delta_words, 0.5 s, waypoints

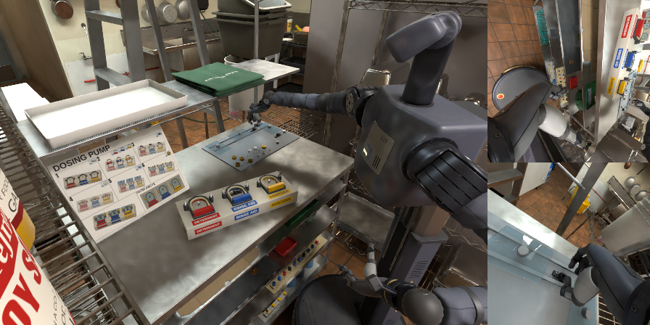R 48 731 1474, 0 100 0, -63 0 78, 8, tips 17 31 106, 18 64 108, 7 44 74, -10 40 66, -21 39 59. L 309 669 513, 8 5 100, 51 -86 0, 96, tips 15 12 123, 21 -106 124, 4 -106 125, -13 -107 122, -28 -104 102. Base. Camera 771, -1 56 83, 100 1 0

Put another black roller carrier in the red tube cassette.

R right 1 down 25 tipaway 1 open 1t500500500i499500500m500499500r500500500l500500500 B500500500
